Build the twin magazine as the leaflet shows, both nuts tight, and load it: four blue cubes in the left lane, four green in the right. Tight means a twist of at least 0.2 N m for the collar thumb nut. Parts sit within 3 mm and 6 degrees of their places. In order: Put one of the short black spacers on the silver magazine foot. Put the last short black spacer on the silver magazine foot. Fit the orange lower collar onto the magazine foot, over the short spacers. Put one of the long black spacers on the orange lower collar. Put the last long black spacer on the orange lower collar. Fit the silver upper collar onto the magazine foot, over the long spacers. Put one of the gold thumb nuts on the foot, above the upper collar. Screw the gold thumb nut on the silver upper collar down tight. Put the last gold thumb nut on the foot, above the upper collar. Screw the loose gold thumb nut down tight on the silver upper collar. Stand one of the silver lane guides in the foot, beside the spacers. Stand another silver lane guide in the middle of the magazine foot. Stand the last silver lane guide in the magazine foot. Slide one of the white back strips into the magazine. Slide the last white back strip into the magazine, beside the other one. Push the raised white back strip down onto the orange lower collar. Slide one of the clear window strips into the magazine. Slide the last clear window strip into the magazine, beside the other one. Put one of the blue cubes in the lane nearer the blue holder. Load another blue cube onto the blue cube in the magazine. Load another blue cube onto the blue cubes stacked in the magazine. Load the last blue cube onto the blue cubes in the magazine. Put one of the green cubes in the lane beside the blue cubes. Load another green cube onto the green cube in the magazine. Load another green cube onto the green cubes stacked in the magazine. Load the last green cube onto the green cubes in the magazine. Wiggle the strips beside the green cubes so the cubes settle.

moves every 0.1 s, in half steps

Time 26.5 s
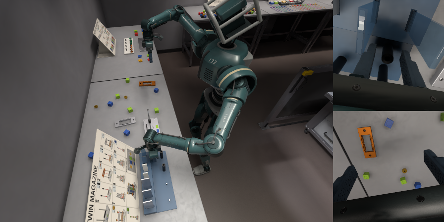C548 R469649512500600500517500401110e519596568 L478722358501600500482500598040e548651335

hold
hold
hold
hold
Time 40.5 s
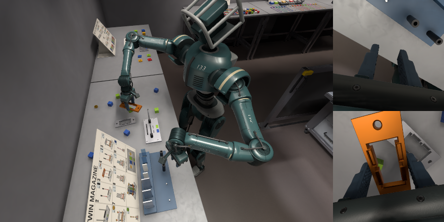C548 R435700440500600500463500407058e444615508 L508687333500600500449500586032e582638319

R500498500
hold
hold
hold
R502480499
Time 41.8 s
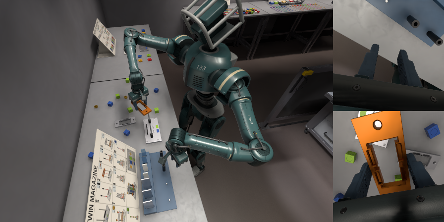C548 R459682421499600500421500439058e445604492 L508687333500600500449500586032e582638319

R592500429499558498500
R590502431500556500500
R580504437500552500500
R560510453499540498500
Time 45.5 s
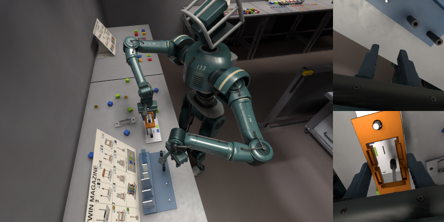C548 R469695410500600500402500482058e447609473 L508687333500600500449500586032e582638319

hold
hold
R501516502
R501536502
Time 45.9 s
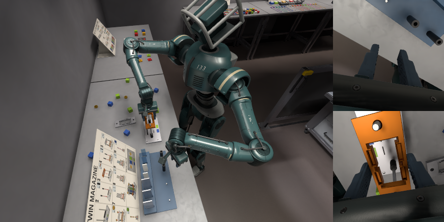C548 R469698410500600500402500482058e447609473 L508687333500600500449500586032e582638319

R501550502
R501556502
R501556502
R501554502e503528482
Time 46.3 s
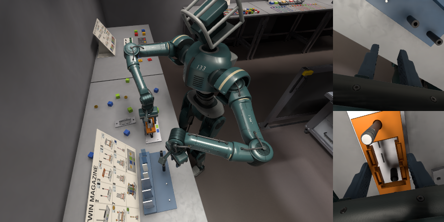C548 R469709410500600500402500482058e447616470 L508687333500600500449500586032e582638319

R501548502
R501536502
R501518502
hold
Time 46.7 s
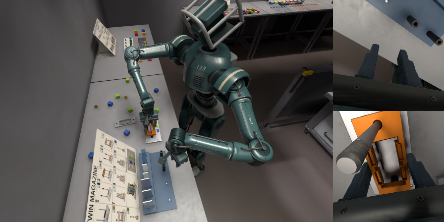C548 R469716410500600500402500482058e447620468 L508687333500600500449500586032e582638319

R501500502
hold
R501502502500500500514 L498502501500500500508
R501500502 L485512507500496500500
R500496500 L466526515500490500500
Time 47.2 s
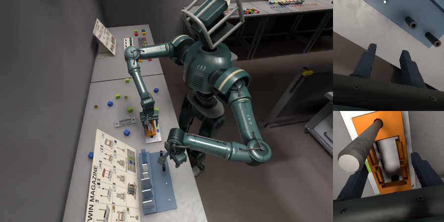C548 R470716410500600500402500482072e447620468 L506688334500600500447500585040e581638319

R499480498 L442544524500482497500
R493466501 L429554530500478497500
R464456509 L441552526500482500500
R433456519 L466542515500488500500
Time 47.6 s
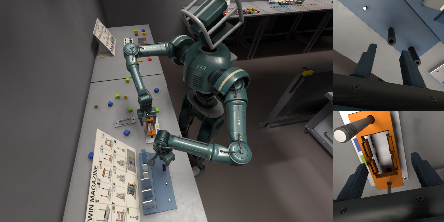C548 R464708411500600500402500482072e446617471 L493699340501600501436500577040e567645322

R409466528 L485524507
R398480537
R397484551
R406482565501500502500e494490568
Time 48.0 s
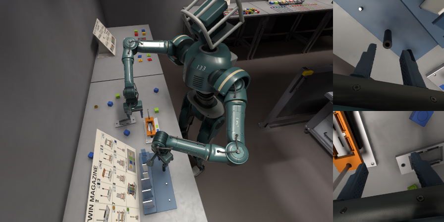C548 R444703421500600500402500482072e443615485 L492701340501600500435501576040e565647322

R421482581e497488575
R437482593e502488587
R457484605
R475484608e515504607
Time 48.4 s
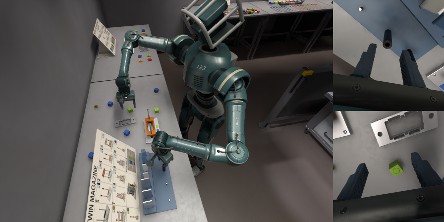C548 R432699441500600500402500482072e444612505 L492701340501600501435500576040e565646322

R490488607e524514610
R497492601
R501500577 L500500500
R502508550
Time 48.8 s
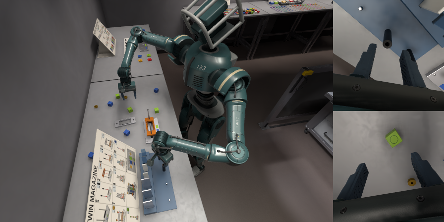C548 R431698460499600499402499482072e450615526 L492701340501600500435500576040e565646322

R501508523e507516518
R498504507502500499500
hold
hold
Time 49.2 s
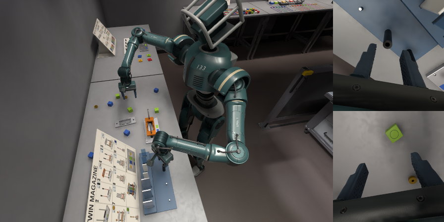C548 R431699462500600500402500482072e451617529 L492701340501600500435501576040e565646322

L502518499500500503500
L502538499
L504550499498500501500
L502550499
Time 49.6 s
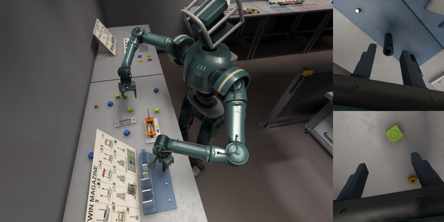C548 R431699462500600500402500482072e451617528 L493709340500600500435500576040e566649323

L500546500
L500540500
L501524502
hold
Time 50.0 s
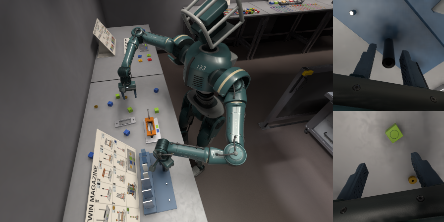C548 R431699462500600500402500482072e451617528 L493716340500600500435500576040e566652324

hold
L500500500
L499500498500500500469
hold
hold
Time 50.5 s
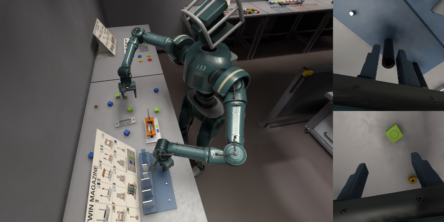C548 R431699462500600500402500482072e451617528 L493716340500600500435500576023e566652324

hold
hold
hold
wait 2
L500480500
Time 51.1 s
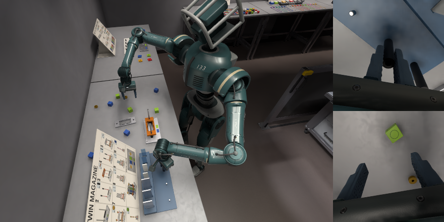C548 R431699462500600500402500482072e451617528 L493716340500600500435500576017e566652324

L501456502
L502430512500502500500
L506418526500504500500
L513422557500508500500
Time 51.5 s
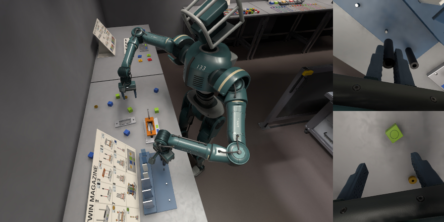C548 R431699462500600500402500482072e451617528 L494700344499600499437500577017e566648323

L520438584502512499500
L520456603502516499500e473490502
L516466614502518499500
L508470620502518499500
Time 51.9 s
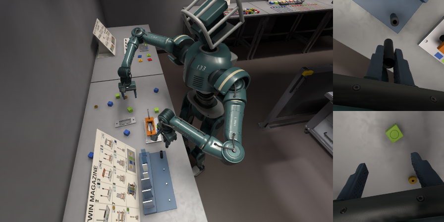C548 R431699462500600500402500482072e451617528 L498691366499600500447500585017e561646323

L498470621502520499500
L487468620500520500500e403490536
L475466617500520500500e395474543
L462466611503520500500e394456551
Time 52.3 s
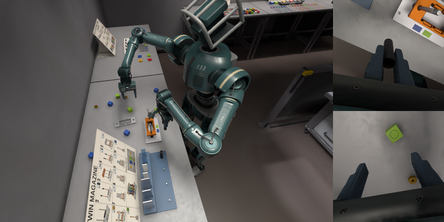C548 R431699462500600500402500482072e451617528 L494684392500600499460500592017e541644331

L450468606503520500500e399456560
L439468602501520502500
L431470596500518500500
L425472588501518502500
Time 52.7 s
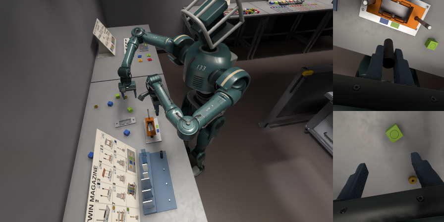C548 R431699462500600500402500482072e451617528 L481677413500600500473500596017e519636347

L424478581501516502500
L440490560501512502500
L461504537500508503500
L480506517
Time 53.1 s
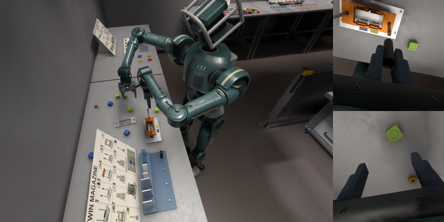C548 R431699462500600500402500482072e451617528 L470676425500600500482500598017e509633361

L494502502501502502500
hold
hold
L491506495
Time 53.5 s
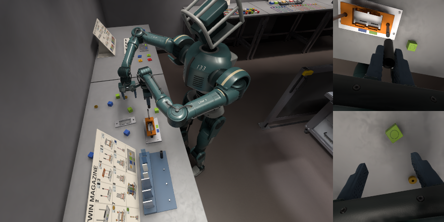C548 R431699462500600500402500482072e451617528 L469676425499600500482500598017e509634362

L484510490499500498500
L488506492
L495502497
hold
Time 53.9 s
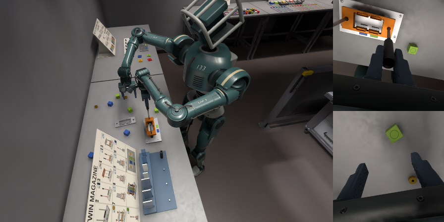C548 R431699462500600500402500482072e451617528 L467677424500600500482500598017e509634362

hold
hold
L500504500
L501508502
L501512502
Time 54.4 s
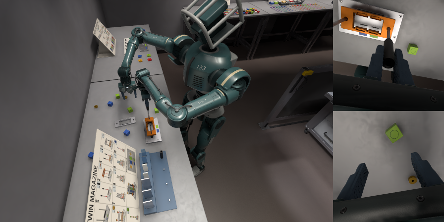C548 R431699462500600500402500482072e451617528 L467678424500600500482500598017e509634362

L500512500498500501500
L498510501497500500500
L500508503496500498500
L501510504
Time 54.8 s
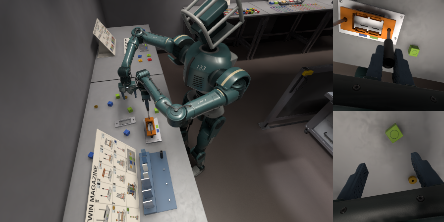C548 R431699462500600500402500482072e451617528 L467681424500600497482503598017e509635363

L500512503
L501512502500500500500
L501512502
L500510500
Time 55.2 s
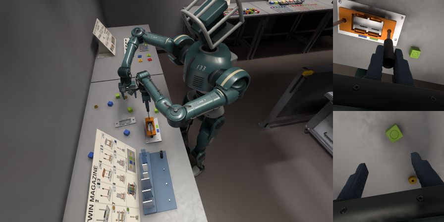C548 R431699462500600500402500482072e451617528 L467683424500600497482503598017e509636364

L500510500500500500500
hold
hold
hold
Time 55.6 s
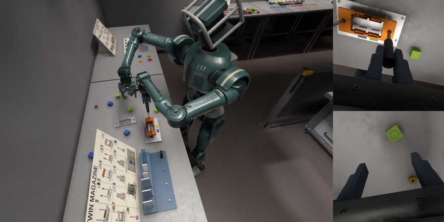C548 R431699462500600500402500482072e451617528 L467684424500600497482503598017e509637364

L500516500503500500500
L500534497506500501500
L502546496506500501500
L500550497
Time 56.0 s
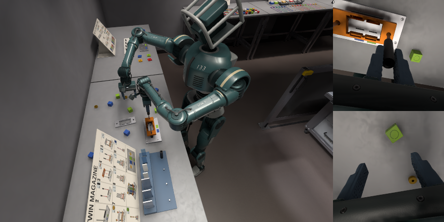C548 R431699462500600500402500482072e451617528 L467691424499600500482500598017e510641362

L500554500
L502554499
L502544499
L502530499
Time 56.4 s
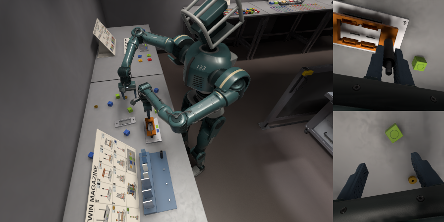C548 R431699462500600500402500482072e451617529 L467702424499600500482500598017e511646363

L502516499
hold
hold
L500500500500500500500
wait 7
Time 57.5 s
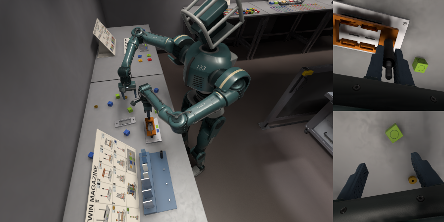C548 R431699462500600500402500482072e451617528 L467703424499600500482500598017e512647363

L500500500500500500523
hold
L502502499
hold
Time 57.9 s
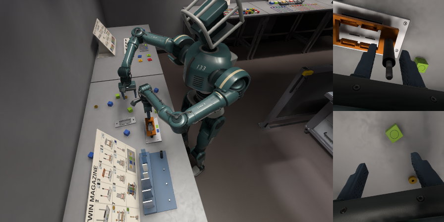C548 R431699462500600500402500482072e451617528 L467703424499600500482500598040e512647363

hold
hold
L500494500
L500476500
L502454499
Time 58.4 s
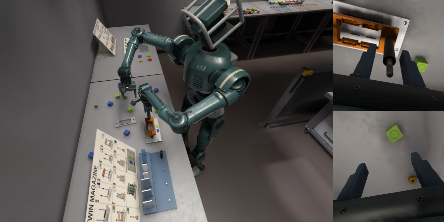C548 R431699462500600500402500482072e451617528 L467701424499600500482500598040e512646362

L511432494
L526426484
L555444463499500498500
L581468441
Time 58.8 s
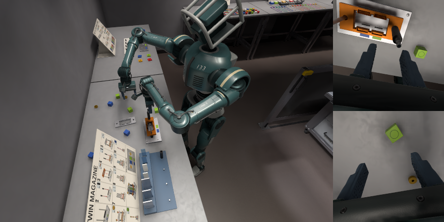C548 R431699462500600500402500482072e451617529 L473687419499600500482500598040e514640356

L591488425
L588496412
L572502399
L553502389
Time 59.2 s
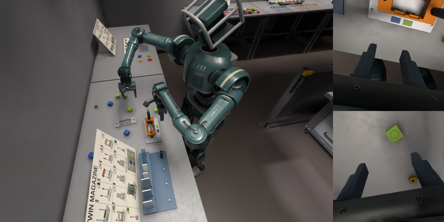C548 R431699462500600500402500482072e451617529 L491685401499600500482500598040e530641337

L530502379
L509502376499500496500
L489506377
R500500500 L477514384
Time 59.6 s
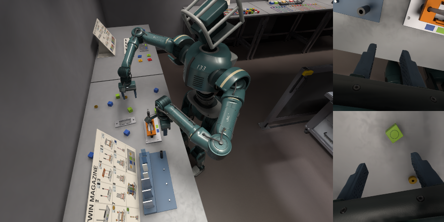C548 R431699462500600500402500482072e451617529 L494686375501600500482500598040e549638325

L475544407
L481568433
L489570462
L496554485
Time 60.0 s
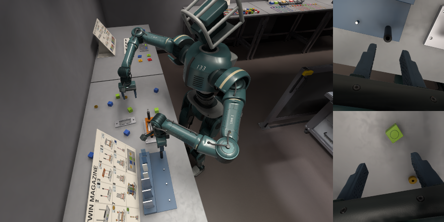C548 R431699462500600500402500482072e451617529 L490697360501600500482500598040e555642324

L499530498e498502501
Le497494500
hold
L501500502
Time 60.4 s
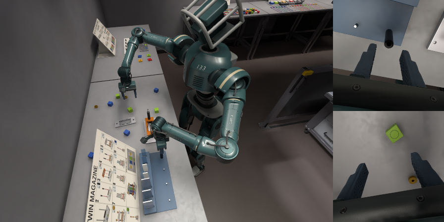C548 R431699462500600500402500482072e451617528 L489701359501600499482501598040e555642324

L501504502
L498520501
L498538501501500502500
L500548500
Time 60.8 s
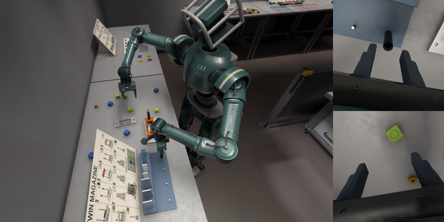C548 R431699462500600500402500482072e451617528 L489705360500600500482500598040e555644324

L500552500
L500548500
L500538500
L499520498
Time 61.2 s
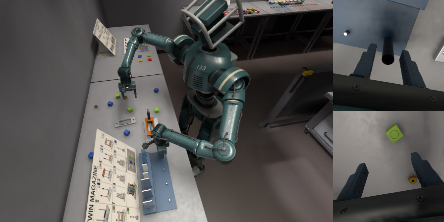C548 R431699462500600500402500482072e451617528 L489715360500600500482500598040e555648326

L500506500
hold
hold
L502500499500500500469
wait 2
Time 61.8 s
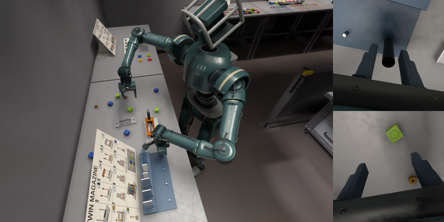C548 R431699462500600500402500482072e451617528 L489716360500600500482500598031e555649326

hold
hold
hold
hold
hold
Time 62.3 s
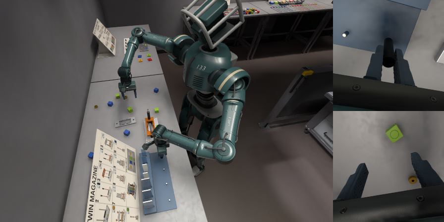C548 R431699462500600500402500482072e451617528 L489716360500600500482500598017e555649326

L498480501
L498458504
L492436519
L484422537
